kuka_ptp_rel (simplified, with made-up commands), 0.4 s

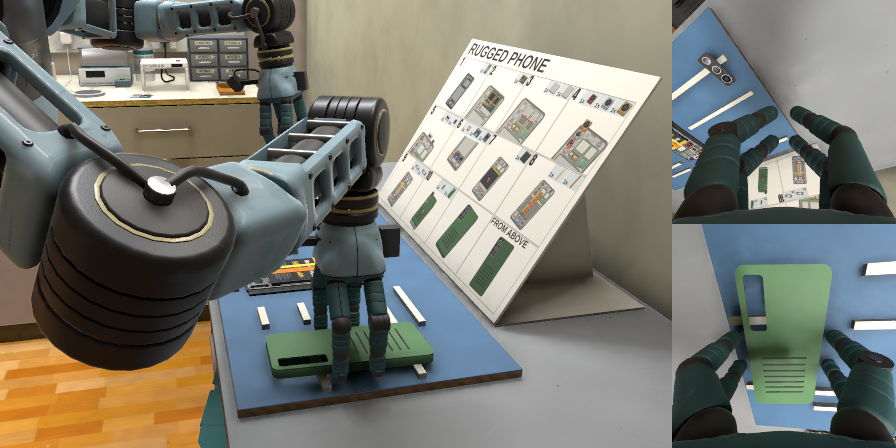R joints 48 47 -63 111 -120 99 149, 421 -197 29, -1 -9 -100, 4 99 -9, 88, tips 19 -52 131, 19 52 131, -19 52 131, -19 -52 131. L joints 48 70 -49 116 -103 89 100, 446 296 115, 12 -7 -99, 50 87 0, 12, tips 19 14 131, 19 -14 131, -19 -14 131, -19 14 131. Torso joints 758. Base. Camera 264 -749 384, 23 90 -36, 97 -24 2

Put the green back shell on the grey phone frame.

R: GRIP(80.9)
R: SET_thumb({thumb_x 0.0, thumb_y 5.1, thumb_z 0.0})
R: SET_index({index_x 0.0, index_y -5.4, index_z 0.6})
R: SET_middle({middle_x 0.0, middle_y -4.6, middle_z 0.1})
R: SET_ring({ring_x 0.0, ring_y 5.5, ring_z 0.6})
L: GRIP(12.1)
